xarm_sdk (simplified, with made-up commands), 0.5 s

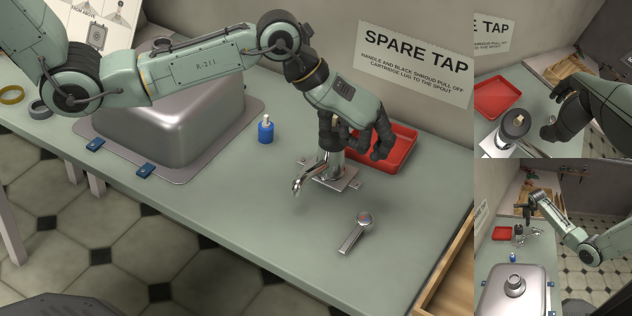R 499 -492 146, 9 -4 -100, 25 -97 6, 69, tips 19 12 148, 31 100 150, 8 100 150, -13 48 79. Camera -339 -881 974, 57 45 -69, 61 -79 -1
arm.set_servo_cartesian([498.6, -491.5, 146.1, 176.6, -4.3, 14.6])
arm.set_gripper_position(508)
arm.move_thumb(19.0, 12.3, 148.5)
arm.move_index(30.9, 100.1, 149.9)
arm.move_middle(8.0, 100.5, 149.7)
arm.move_ring(-13.3, 48.4, 79.3)

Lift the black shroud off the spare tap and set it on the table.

arm.set_servo_cartesian([539.7, -430.8, 139.5, 179.9, -0.2, 14.8])
arm.set_gripper_position(511)
arm.move_thumb(19.3, 11.6, 148.7)
arm.move_index(30.9, 100.3, 149.9)
arm.move_middle(8.1, 100.9, 149.9)
arm.move_ring(-13.3, 48.3, 79.1)
